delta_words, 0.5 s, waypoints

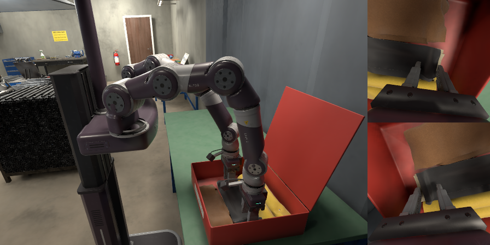R 198 586 526, -1 100 4, -11 -4 99, 40. L 169 587 717, 0 100 -3, -12 3 99, 40. Base. Camera 631, -2 40 92, 100 4 0

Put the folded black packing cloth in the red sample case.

R left 1 up 4 away 20 tipaway 1 L right 3 up 3 near 19 tipnear 1
